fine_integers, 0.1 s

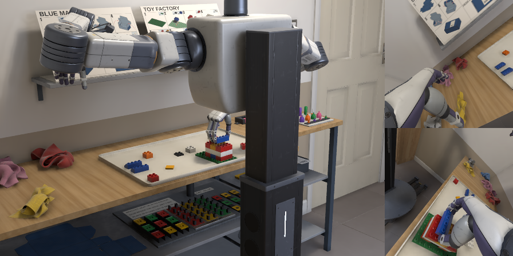R 374 -202 103, 1 0 -100, -5 100 0, 57, tips 15 10 125, 23 83 126, 6 82 125, -10 42 56, -22 41 52. L 379 380 397, 0 0 -100, -100 0 0, 96, tips 15 12 123, 21 -106 124, 4 -106 125, -13 -107 122, -28 -104 102. Base. Camera -1052 956 658, 78 -56 -27, -59 -81 -3
37437,-20193,10257,-814,31337,62,5713,1483,1028,12464,2340,8254,12551,586,8229,12532,-1040,4194,5622,-2163,4103,5153,37900,38017,39700,-22229,22199,-13,9600,1503,1198,12309,2111,-10565,12424,399,-10619,12530,-1255,-10691,12154,-2815,-10436,10223,0,0,0

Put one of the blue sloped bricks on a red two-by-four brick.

36556,-21052,9357,-952,31387,-46,4262,1792,5225,11346,2182,5997,12165,542,5978,11931,-1063,4216,5577,-2118,4102,5158,37957,38050,39666,-22229,22201,4,9600,1502,1196,12309,2111,-10564,12424,399,-10617,12531,-1256,-10692,12153,-2816,-10435,10223,3,-10,0
